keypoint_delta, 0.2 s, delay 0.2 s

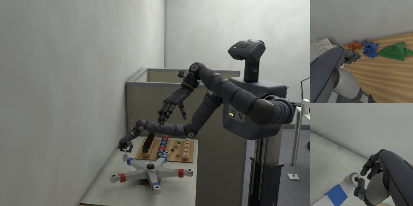R -188 816 1808, 0 100 0, -94 0 34, 0, tips 18 36 105, 19 58 106, 6 43 72, -10 40 64, -21 39 58. L 74 392 1205, 0 100 0, 90 0 43, 96, tips 15 12 123, 21 -106 124, 4 -106 125, -13 -107 122, -28 -104 102. Base. Camera 1672, 0 26 97, 100 0 0

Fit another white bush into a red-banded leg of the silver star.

R499499500519500494483500507t499487502i498513502m500500501r500500501l500500501 L500501500 B500500500
